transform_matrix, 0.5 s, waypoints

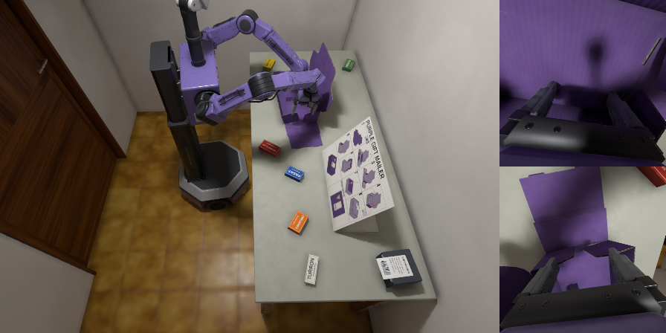R 530 -169 96, -12 0 -99, -99 5 12, 94. L 582 14 17, 18 -1 -98, 3 100 0, 94. Base. Camera 113 -1143 1193, 7 53 -85, 99 -16 -1
right matrix: -0.046 -0.992 -0.118 0.530 -0.999 0.046 0.005 -0.169 0.001 0.118 -0.993 0.096; gripper: 0.094
left matrix: -0.982 0.034 0.183 0.582 0.034 0.999 -0.007 0.014 -0.184 0.000 -0.983 0.017; gripper: 0.094
base: 0.000 0.000 0.000

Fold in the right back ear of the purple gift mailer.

right matrix: -0.041 -0.999 -0.028 0.539 -0.999 0.041 0.004 -0.165 -0.003 0.028 -1.000 0.078; gripper: 0.075
left matrix: -0.984 0.034 0.173 0.582 0.034 0.999 -0.006 0.014 -0.173 0.000 -0.985 0.001
